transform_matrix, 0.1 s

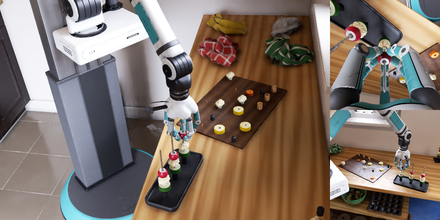R 620 0 957, -1 0 -100, -18 98 0, 25, tips 0 -21 147, 18 -6 147, 12 16 147, -12 16 147, -20 -7 147. Base. Camera 1431 -606 1797, -67 45 -59, 61 79 -8
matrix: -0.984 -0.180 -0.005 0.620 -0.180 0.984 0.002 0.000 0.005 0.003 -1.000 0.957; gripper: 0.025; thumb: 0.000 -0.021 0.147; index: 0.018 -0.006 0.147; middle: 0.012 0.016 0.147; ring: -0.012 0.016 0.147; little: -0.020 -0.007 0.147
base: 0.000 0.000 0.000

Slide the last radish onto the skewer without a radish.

matrix: -0.984 -0.180 -0.001 0.620 -0.180 0.984 0.002 0.000 0.001 0.002 -1.000 0.938; gripper: 0.010; thumb: 0.000 -0.015 0.144; index: 0.012 -0.003 0.144; middle: 0.008 0.009 0.144; ring: -0.009 0.008 0.143; little: -0.012 -0.004 0.143
